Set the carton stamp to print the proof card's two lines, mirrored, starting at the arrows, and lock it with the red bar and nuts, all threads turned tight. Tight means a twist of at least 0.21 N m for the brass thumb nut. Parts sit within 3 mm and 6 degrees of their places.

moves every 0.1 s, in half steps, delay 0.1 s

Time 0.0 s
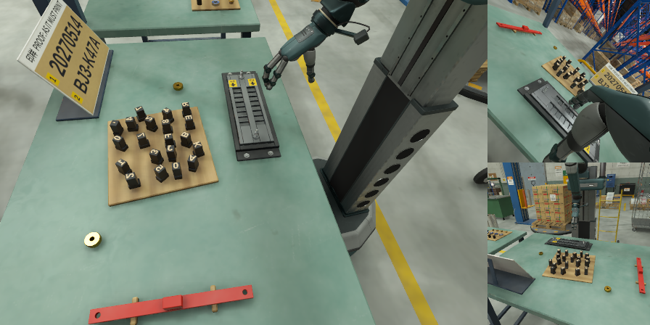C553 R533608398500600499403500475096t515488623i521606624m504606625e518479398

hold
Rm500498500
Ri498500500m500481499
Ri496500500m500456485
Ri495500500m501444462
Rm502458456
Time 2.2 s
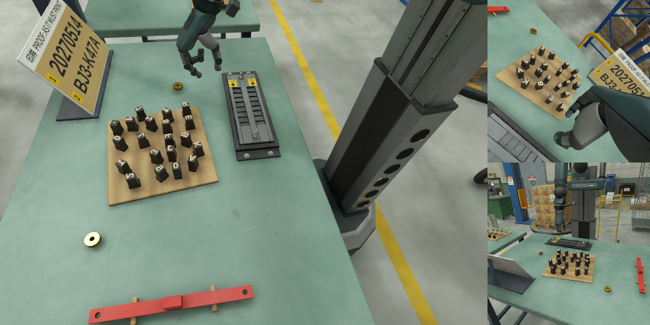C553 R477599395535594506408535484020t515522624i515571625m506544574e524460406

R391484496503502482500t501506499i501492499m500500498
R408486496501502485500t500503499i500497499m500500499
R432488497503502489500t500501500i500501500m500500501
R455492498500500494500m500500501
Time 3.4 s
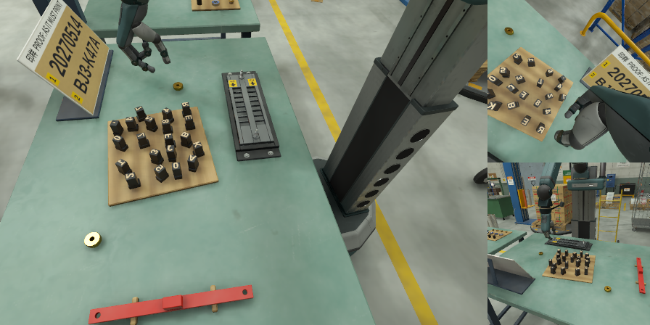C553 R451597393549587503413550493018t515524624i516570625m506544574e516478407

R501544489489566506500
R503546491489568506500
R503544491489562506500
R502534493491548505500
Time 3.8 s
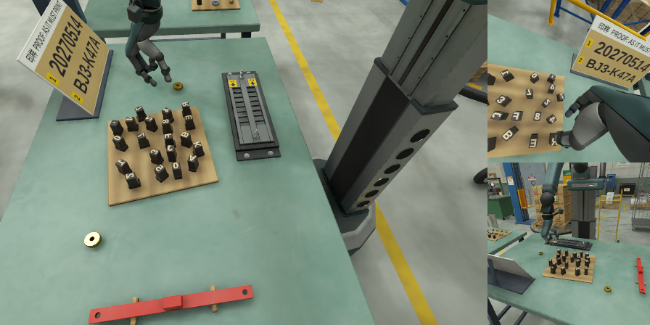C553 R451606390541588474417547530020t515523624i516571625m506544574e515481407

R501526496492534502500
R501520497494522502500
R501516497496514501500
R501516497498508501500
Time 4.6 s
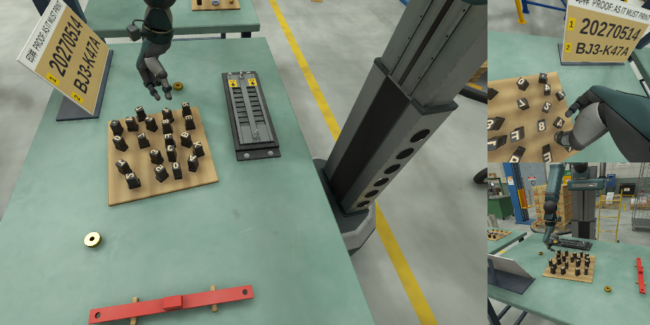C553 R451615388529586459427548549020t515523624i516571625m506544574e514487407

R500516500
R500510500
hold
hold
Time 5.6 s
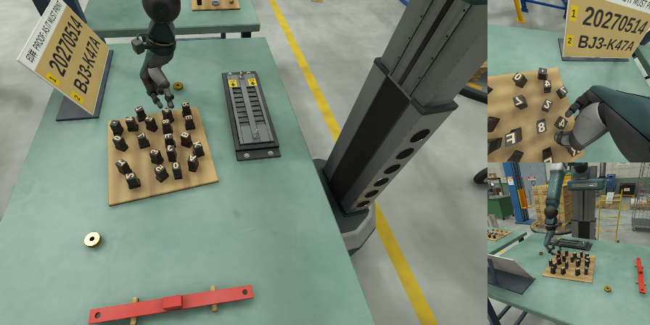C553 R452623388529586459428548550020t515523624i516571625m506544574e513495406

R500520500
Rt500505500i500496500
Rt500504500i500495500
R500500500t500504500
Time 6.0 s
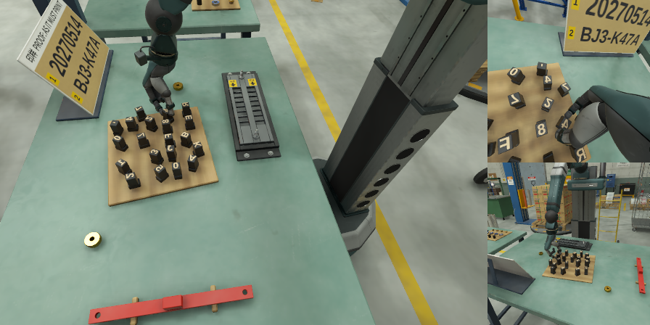C553 R452628388529586458428548550013t515527624i516568625m506544574e513500406

Rt500504500i500498500
Rt500503499i500496499
Rt501508497i501491497m500500497
Rt501512496i502487496
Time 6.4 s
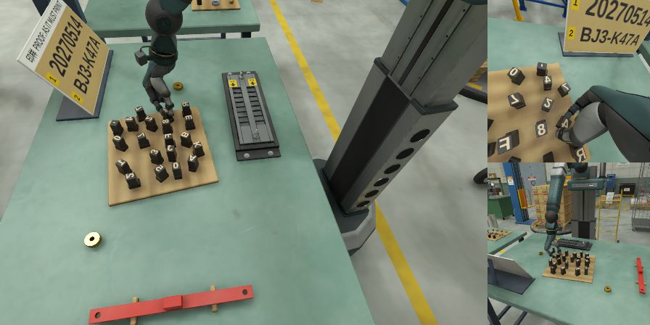C553 R451628388528586458428548550011t515529625i516566626m506544574e513500406

Ri501489497m500500497
Rm500500497
Rm500500497
Ri501489497m500500497
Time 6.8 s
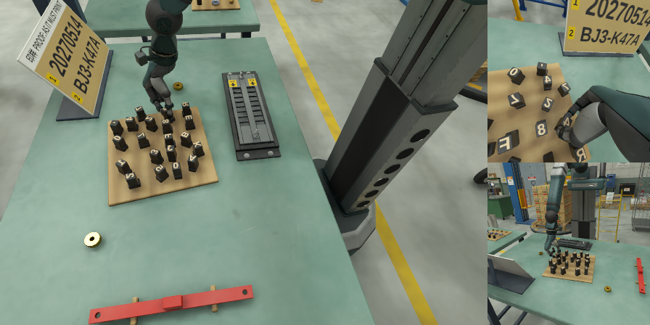C553 R452628388528586458428548550007t516532623i516563625m506544571e513500406

R500496500t500510498i502489497m500500497
R500474500
R504450501500498500500t500511497m500500497
R522430503503492501500
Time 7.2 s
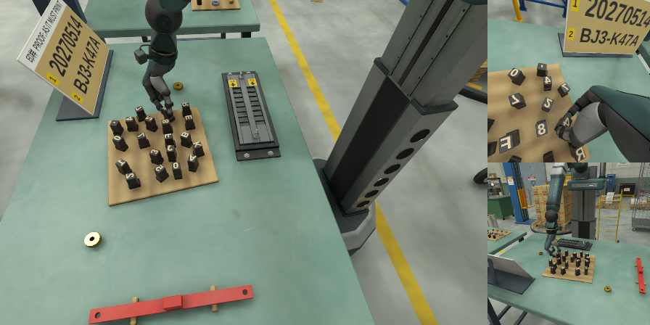C553 R451626388528586458428548550006t516532624i516563625m506544567e513497406

R546422504503484503500i502488496m500500497
R576446507506474504500
R602476509508464504500
R614494509508460506500m500501499
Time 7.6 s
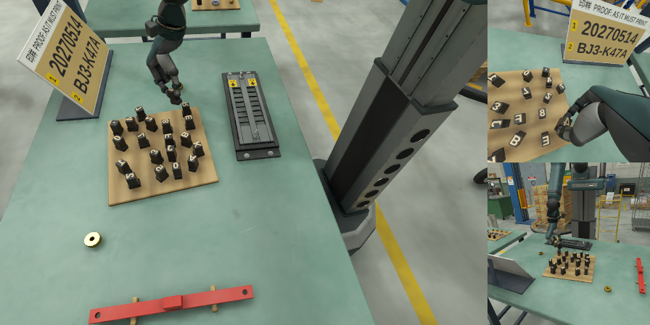C553 R461612389530588464421545542006t515532624i516563625m507544564e516479406

R615498511508458506500
R615500511510458505500
R614500509510458505500
R607500507509460508500
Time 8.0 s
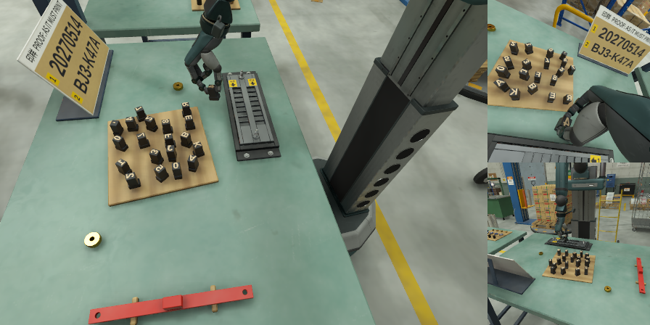C553 R486611392535592480410538519007t515532624i516563625m506545563e520468405

R599500506508464506500
R577502504508472504500
R556504505505478503500
R537506503504486501500
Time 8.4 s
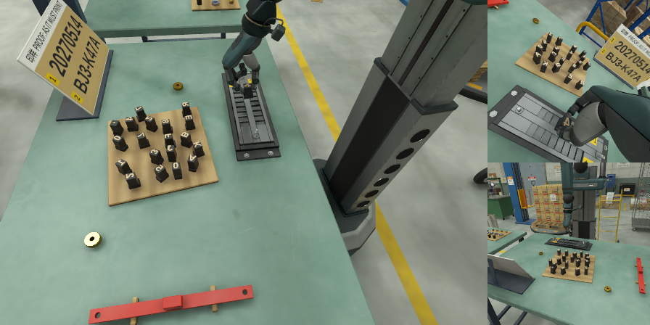C553 R507611395533594495406533496007t515532624i516563625m506545563e522465403

R523508501502492499500
R515512499502494499500
R506518500
R502520499
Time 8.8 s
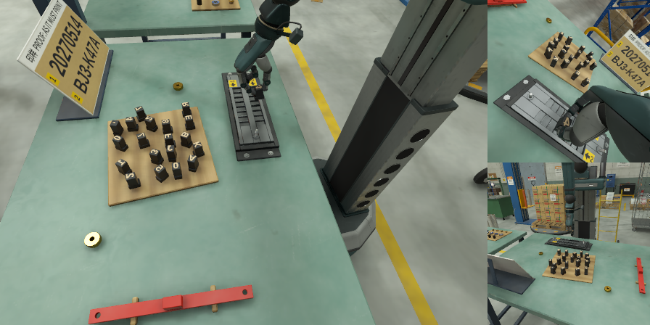C553 R513613395533595500406532489007t515532624i516563625m506545563e521466402

R500518500
R500510500t502511497
hold
hold
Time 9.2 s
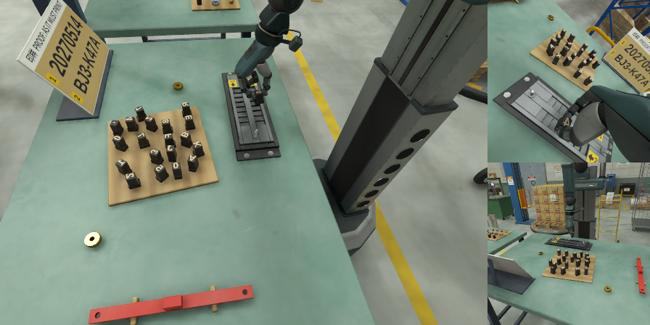C553 R513617395533594500406533489007t515532624i516563625m506545563e520470402

hold
hold
R500514500499504503500
R500528500497508503500
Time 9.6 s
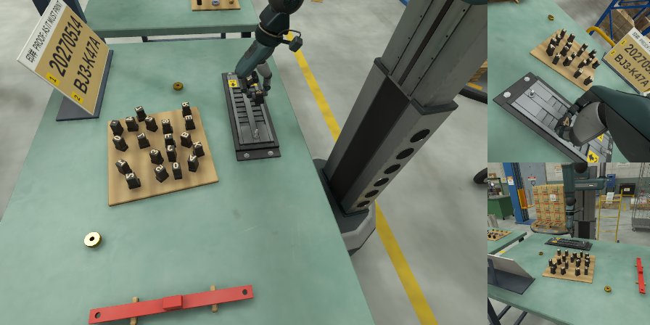C553 R513617395533594500406533489007t516532624i516563625m506545563e520470402

R500532500497506503500
R500528500
R501522502
R498514501
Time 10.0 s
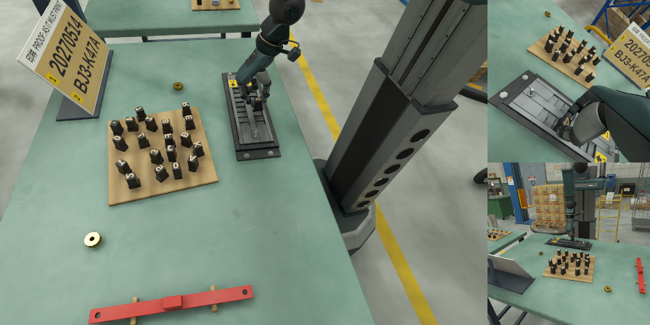C553 R513623395531595497405531492007t516532624i516563625m506545563e517477401

R497506497
R496502493
R497506497500498500500
R500508500
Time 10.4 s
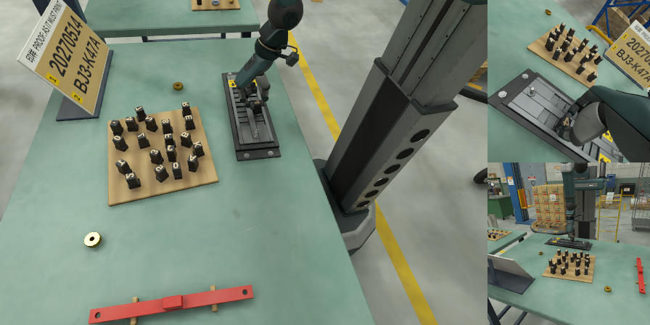C553 R513625395531595497405531492007t516532624i516563625m506545563e517479401

R501508504
R504508505500502500500
R506506506
R508504506500502500500
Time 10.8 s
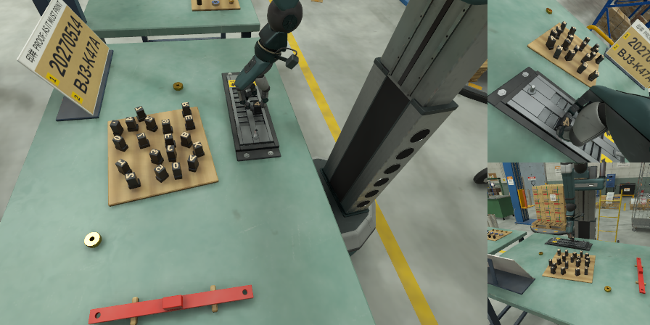C553 R513627395531595497405531491007t516532624i516563625m506545563e516480401

hold
hold
hold
hold
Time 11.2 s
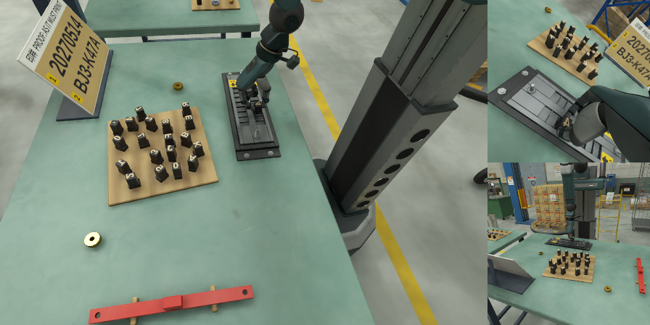C553 R514627396531595497405530492007t516532624i517563625m506545563e516481401

R503500501t501508498i500491498
R503498501t501503499i500497499
Rt500499500i500501500
Rt500497500i500503500
Rt500496500i500503500
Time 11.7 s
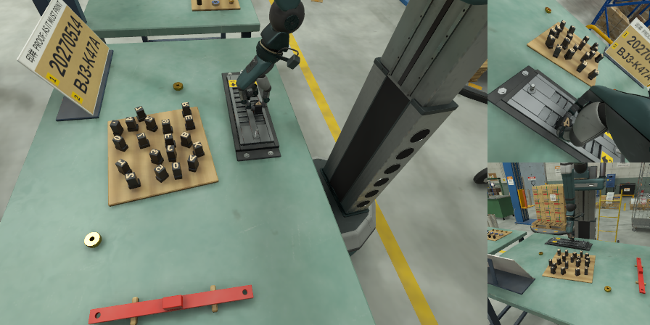C553 R514627396531595497405530492008t515532624i516565625m506545563e516481401

hold
Ri501501500
Rt500497500m500499502
R498496501i499501500m500499506
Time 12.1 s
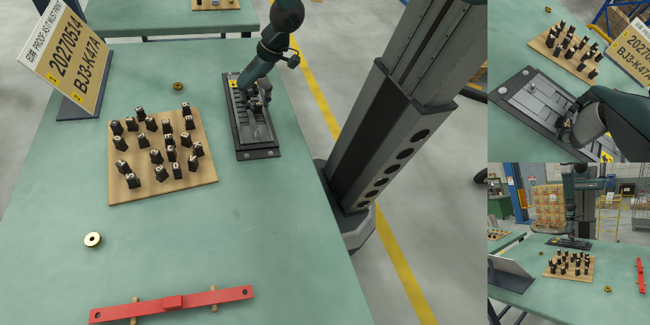C553 R514627396531595497405531492013t515528624i517568625m506545563e516481401

R500482500t500497500
R501466502m500500506
R501454502m500500506
R500450500i500501500
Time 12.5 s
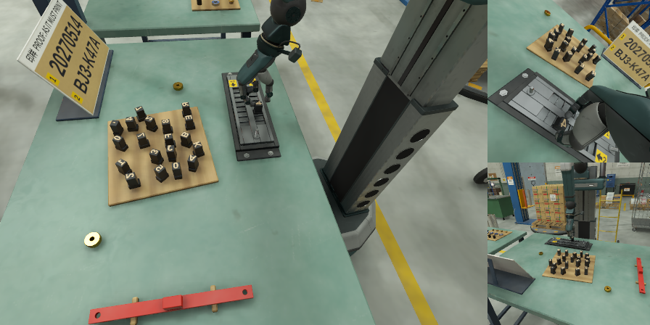C553 R514622396531595497405531492016t515525624i515569625m507544570e517477402

R502460499
R502474499m500500502
R500488500
hold
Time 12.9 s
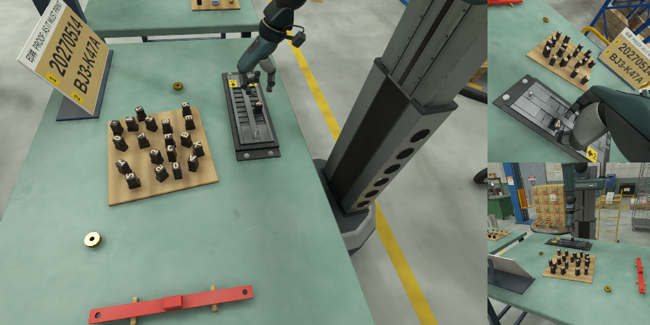C553 R514614396531595497405530492017t515525624i515570625m507543574e520468402

hold
B501500500
B509500500
B524500500
B539500501
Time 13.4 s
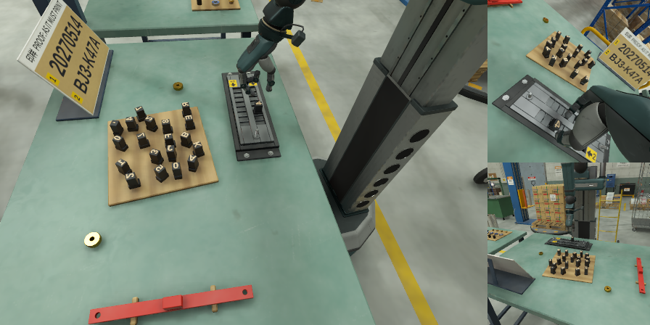C553 R513614396531595497405530492017t515525624i515570625m507543574e519468402

B547500501
B546500501
B537500501
B522500500
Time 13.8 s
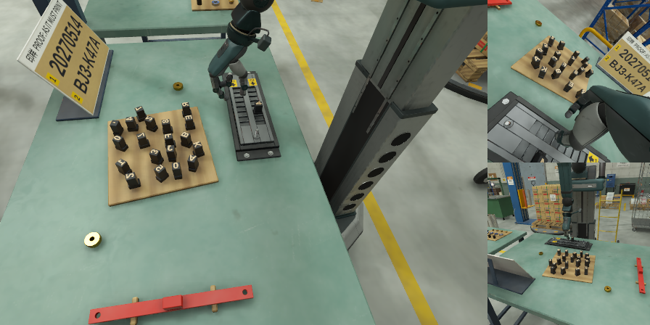C553 R494615391531595497405531492017t515525624i515570625m507543574e501468397

hold
hold
hold
hold
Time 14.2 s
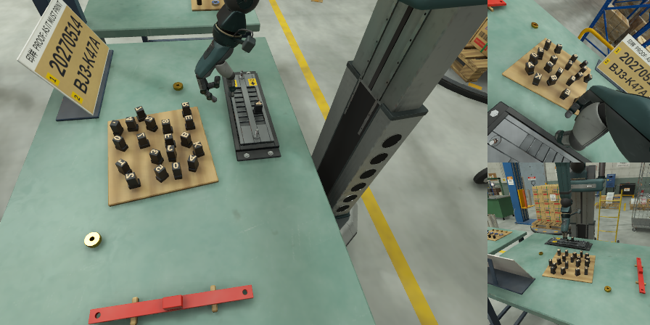C553 R490614389531595497405531492017t515525624i515570625m507543574e496468396

hold
hold
hold
R486498488497504499500t500497500i500502500
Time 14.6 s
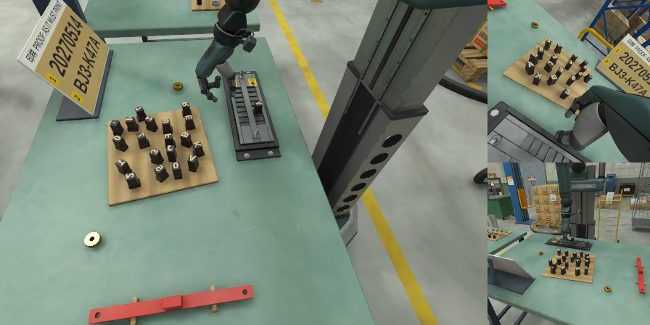C553 R490614389531595497405531492017t515525624i515570625m507543574e496468396

R463498472495510497500
R443498455494516494500
R429498443491520492500
R420496436491524492500t500500501
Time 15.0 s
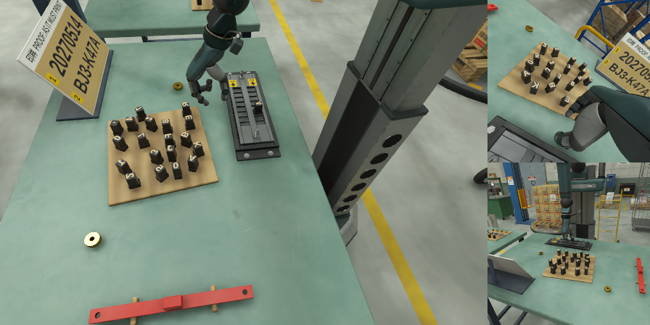C553 R483614384533594492406533498020t515522624i515571625m507544574e497467393

R415496433491526492500
R415494433491526492500
R415496433491526492500
R417496433493528492500
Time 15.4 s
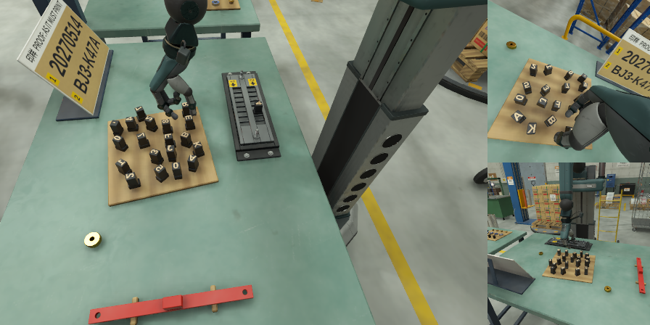C553 R465613369536591480409539513020t515522625i515572625m507544574e497470388

R417496434493528492500
R420496436494528494500
R426496440494526494500
R438498453494522496500
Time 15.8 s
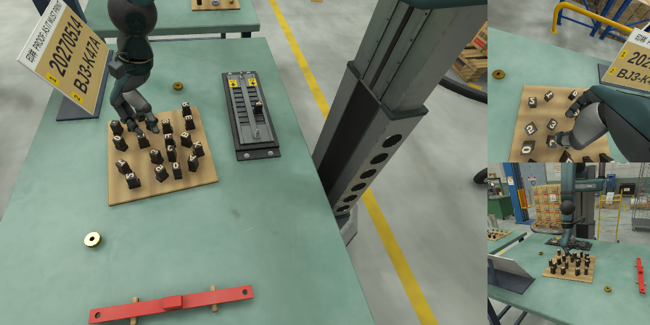C553 R447612354537587468416546529020t515522625i515572625m507544574e496478383

R452500463497518497500
R468502475497512499500
R480504483498506501500
R486508490498504501500
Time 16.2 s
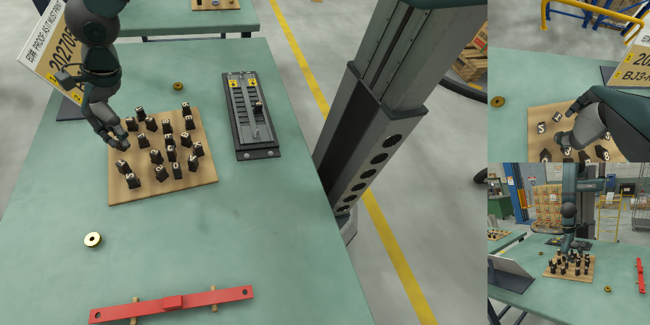C553 R436612345535585461423550539020t515522625i515572625m507544574e495487380

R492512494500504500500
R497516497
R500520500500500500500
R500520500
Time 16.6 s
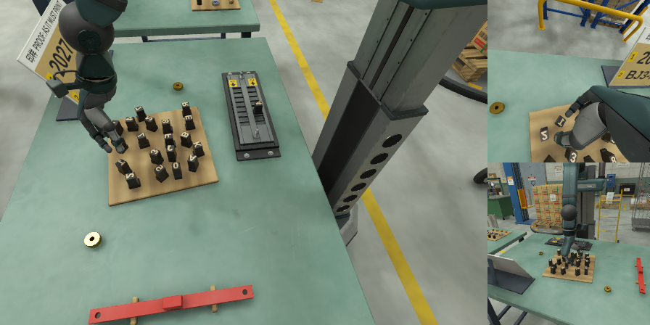C553 R434615344534585459424550541020t515522625i515572625m507544574e495491379

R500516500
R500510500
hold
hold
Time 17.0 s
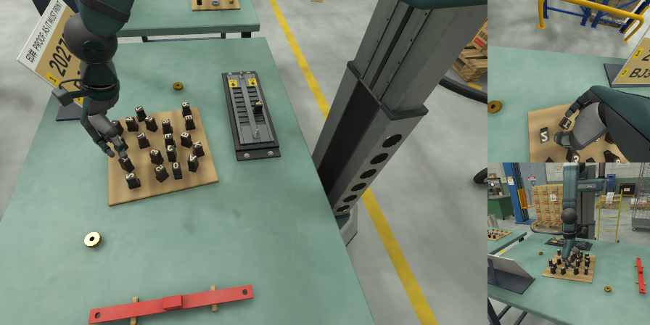C553 R434618343534585459424550541020t515522625i515572625m507544574e495494379

hold
hold
R506498500500516494500t501503499i500499500
R515496501499532485500t501508498i500495499m500500498
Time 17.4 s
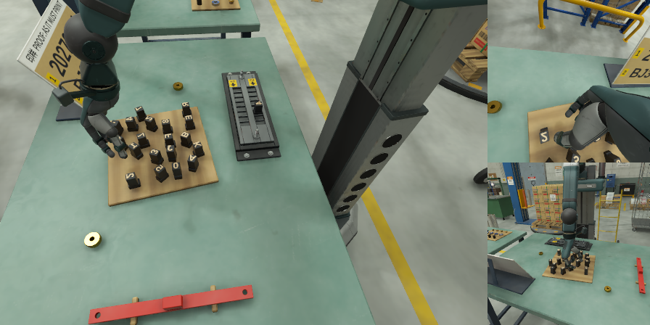C553 R434618344534585459425551542020t515522625i515572625m507544574e495494379

R527494499501550479500t501503500i500499500m499500500
R535492497504566473500t500505499i500495499m500500499
R539490498508574472500t500508498i501492498m500500497
R541488497512576473500t499500500i500499500m500500501
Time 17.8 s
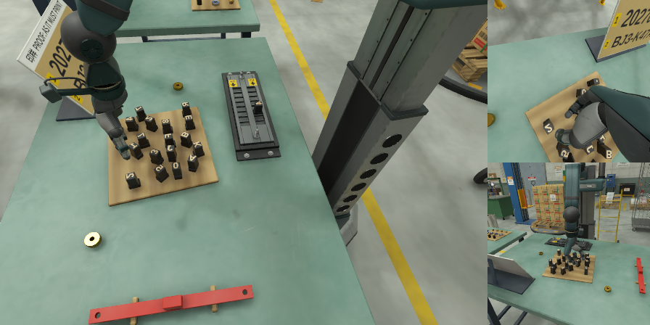C553 R440617343528580447457560568013t516528624i516568625m506543573e495493378

R540486495517576475500t500503500i500497500m500500499
R542486493522574476500t500493502i499505502m500500502
R542488493527572479500t500495501i499503501
R539488491530568482500
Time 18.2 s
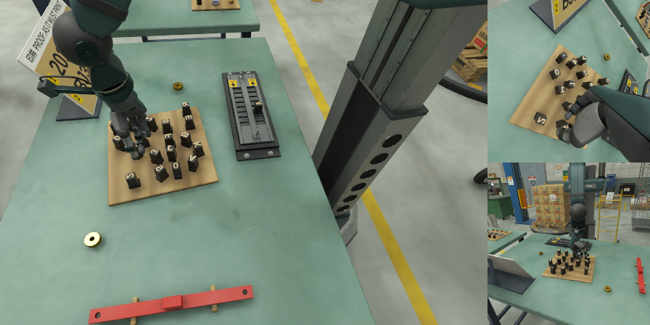C553 R448614342511584447512552585011t515529624i516567625m506543573e497491374

R534490493529558486500m500500501
R527492493526546489500
R520496496521532493500
R514500498513522496500
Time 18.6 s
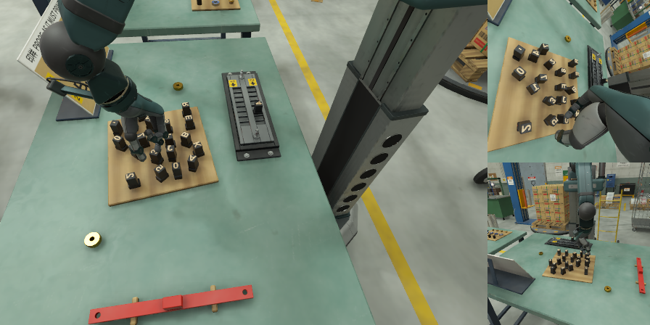C553 R455612340501593463550532580015t515525624i515569625m506543574e500494369

R508502499510514497500
R506506500508510498500
R504514499504506499500
R500520500
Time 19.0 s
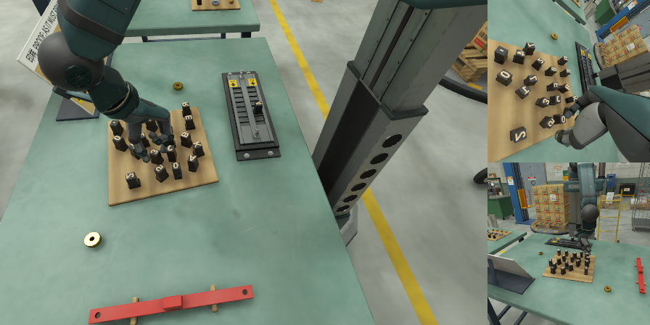C553 R457613340499595469559525577016t515525624i515569625m506543574e500497368

R500522500
R500522500
R500520500
R501518502
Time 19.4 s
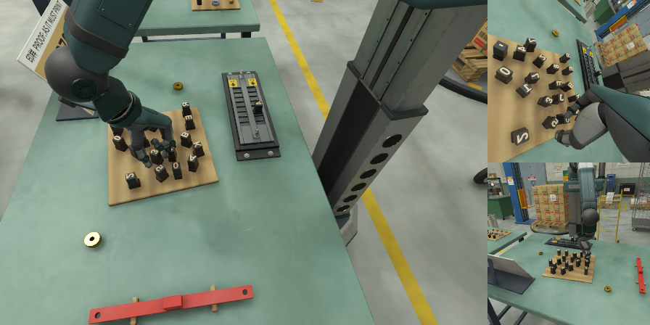C553 R457618340499595470559525576016t515525624i515569625m506543574e500501368

hold
R500502500
R500500500
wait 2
R498500501
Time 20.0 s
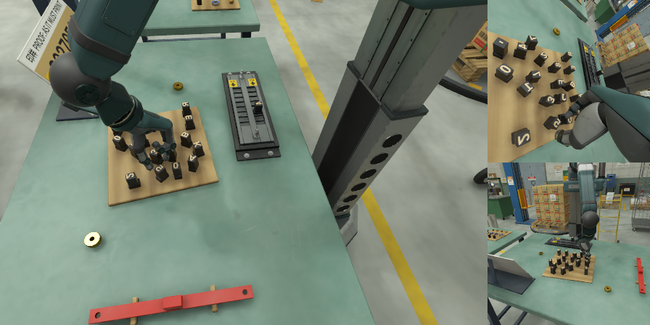C553 R457620340499595469559525576016t515525624i515569625m506543574e500504368

R496500501
hold
hold
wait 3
R500520500501502502500
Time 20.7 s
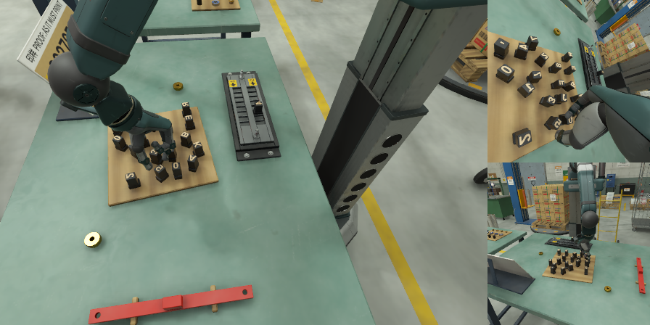C553 R456620340499595469559525576016t515525624i515569625m506543574e500504368

R497538499
R498538501
R500526500t500505500i500495500
R500514500
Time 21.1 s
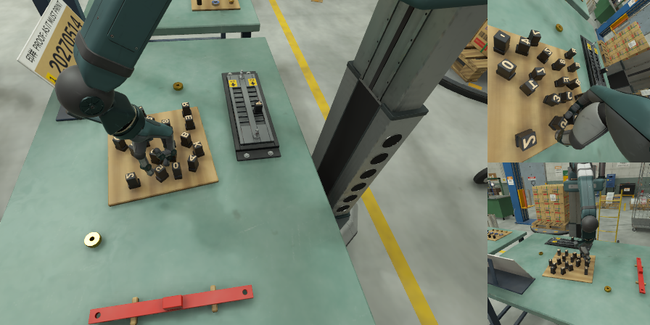C553 R456626340498595470560525576016t515525624i515569625m506543574e501511368

R500506500i500495500
R500502500t500504500i500494500
Ri500499500
Rt500501499i500497499
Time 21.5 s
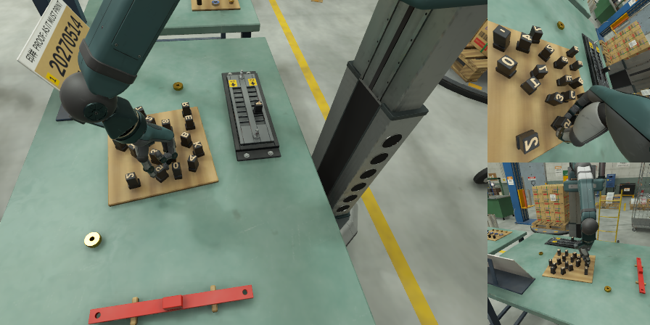C553 R456628340498595470560526576008t515530624i515564626m506543574e501513368

Rt500506498i501492497m500500498
Rt501510497i502487496m500500497
Rt501512496i502487496m500500497
Rt501512497m500500497
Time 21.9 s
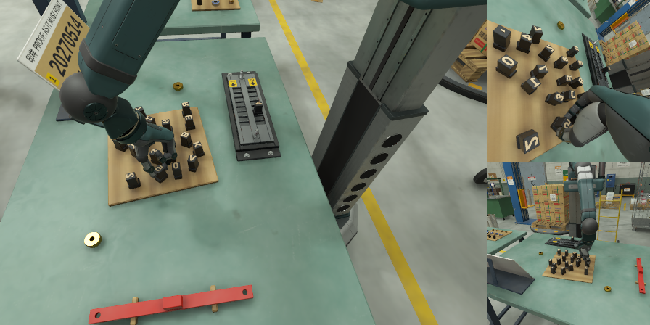C553 R456628340498595469560526576007t515530624i515562625m507543572e501513368

Ri502489497m500500497
R500496500m500500497
R500476500m500500497
R501450502498498501500
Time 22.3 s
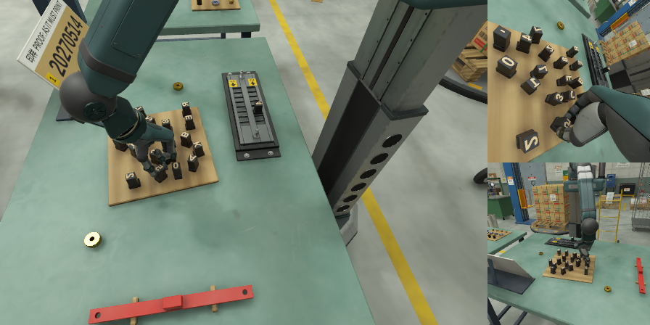C553 R456627340498595469560526576006t515531624i516562625m507544569e501513368

R508424510494490500500m500500497
R516416522488480502500
R528442539477462506500m500500497
R541476554469444508500
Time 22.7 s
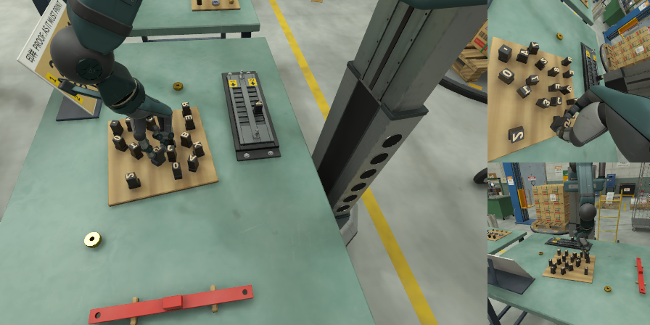C553 R458612343500593462550533580006t515532624i516562625m507544566e500493369

R547496560470438510500
R547502558473436513500m500501498
R546502556476434516500
R545500555479434520500
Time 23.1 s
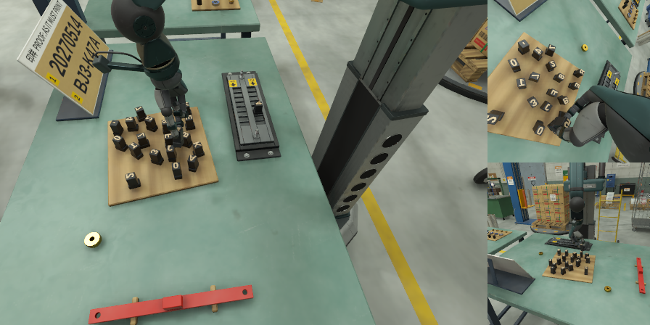C553 R468610355514583446506554584007t515532624i516562625m507544563e500474377

R545500555484434522500
R545502555489434523500
R545500553494434525500
R545498553496434527500
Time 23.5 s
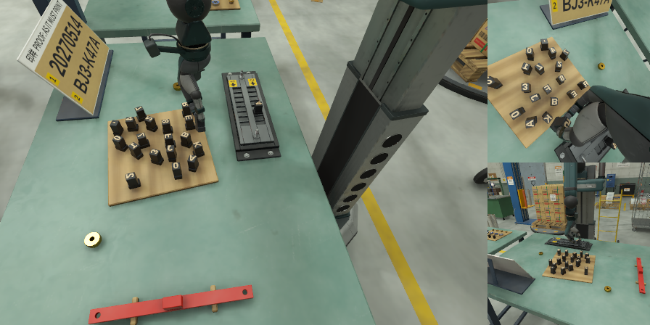C553 R479610367527580447458560568007t515532624i516562625m507545562e500466384

R547498552501434529500
R546500550506434530500
R546500550510434530500
R548498550514436531500
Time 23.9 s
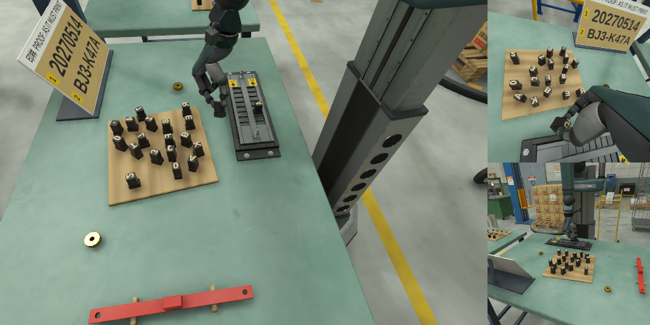C553 R489610379532587463419545537007t515532624i516562625m507545562e499464390

R547498548517438532500
R547498546521440531500
R540500539521450527500
R531502530518462522500
